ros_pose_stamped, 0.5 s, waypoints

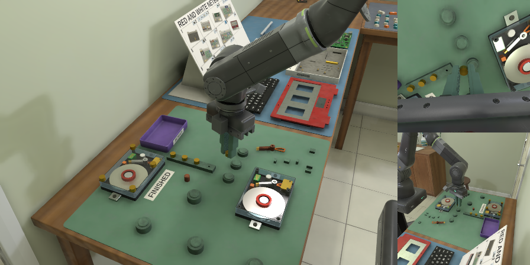R 543 -55 74, 0 0 -100, -93 37 0, 13. Base. Camera 320 574 616, 35 -73 -59, -91 -42 -2
pose: {position: {x: 0.5433, y: -0.0548, z: 0.0736}, orientation: {x: -0.560, y: 0.829, z: 0.000, w: 0.001}}
gripper: {position: 0.0132}
base: {forward: 0.0000, left: 0.0000, turn_left: 0.000}

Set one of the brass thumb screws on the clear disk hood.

pose: {position: {x: 0.4954, y: -0.0630, z: 0.0732}, orientation: {x: -0.898, y: 0.439, z: 0.001, w: 0.001}}
gripper: {position: 0.0004}
base: {forward: -0.0002, left: 0.0001, turn_left: 0.000}
